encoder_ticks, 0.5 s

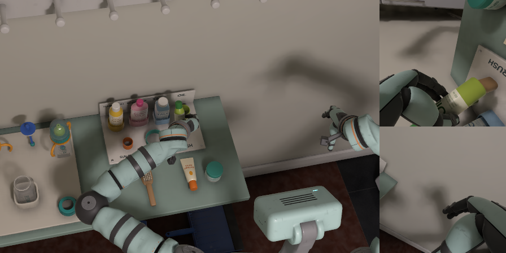R joints 144 73 -77 110 -118 115 -149, 464 -134 361, 0 0 -100, 100 0 0, 81, tips 13 -10 103, 18 89 104, 3 90 105. L joints 64 75 -38 116 75 -66 -3, 610 242 113, 62 32 -71, -41 91 6, 25, tips 13 -20 104, 18 -58 105, 3 -58 105. Torso joints 137. Base. Camera -267 387 1682, 48 -10 -87, 0 -99 11
3682,2875,1176,3298,706,3356,357,81,13,-10,103,18,89,104,3,90,105,2778,2899,1621,3373,2896,1299,2013,25,13,-20,104,18,-58,105,3,-58,105,137,0,0,2048

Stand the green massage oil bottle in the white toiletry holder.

3682,2876,1176,3298,706,3356,357,81,13,-10,103,18,89,104,3,90,105,2713,2767,1634,3294,2518,1459,1918,11,15,-39,99,17,-45,102,3,-52,103,138,0,0,2048
